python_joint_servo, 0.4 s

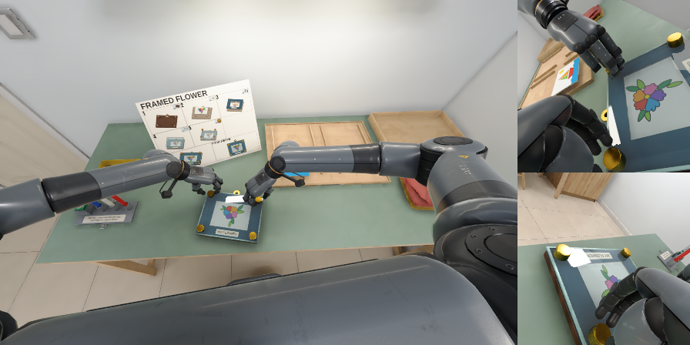R joints 49 52 -78 105 94 -46 -61, 427 -61 806, 1 0 -100, -31 95 0, 30, tips 17 23 123, 26 70 124, 6 70 125, -13 40 66. L joints 50 59 -80 102 94 -35 -44, 488 120 810, -1 1 -100, -11 99 1, 30, tips 16 -23 123, 26 -70 124, 6 -70 124, -13 -40 66. Torso joints 728. Base. Head -9 57. Camera 119 -11 1469, 54 -8 -84, -16 -99 0
right.servo_j([0.847, 0.904, -1.365, 1.829, 1.649, -0.797, -1.059])
right.gripper.move(0.030)
right.move_thumb(0.017, 0.023, 0.123)
right.move_index(0.026, 0.070, 0.124)
right.move_middle(0.006, 0.070, 0.125)
right.move_ring(-0.013, 0.040, 0.066)
left.servo_j([0.877, 1.023, -1.396, 1.775, 1.648, -0.608, -0.776])
left.gripper.move(0.030)
left.move_thumb(0.016, -0.023, 0.123)
left.move_index(0.026, -0.070, 0.124)
left.move_middle(0.006, -0.070, 0.124)
left.move_ring(-0.013, -0.040, 0.066)
torso.move(0.728)
base.move(0.000, 0.000, 0.000)
head.move(-0.156, 0.996)

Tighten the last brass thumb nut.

right.servo_j([0.948, 0.712, -1.356, 1.591, 1.826, -1.210, -1.639])
right.move_index(0.025, 0.070, 0.124)
right.move_middle(0.006, 0.071, 0.125)
right.move_ring(-0.013, 0.040, 0.067)
left.servo_j([0.580, 1.044, -1.255, 1.921, 0.759, -0.541, 0.268])
left.move_index(0.025, -0.071, 0.124)
left.move_middle(0.006, -0.070, 0.125)
left.move_ring(-0.013, -0.040, 0.067)
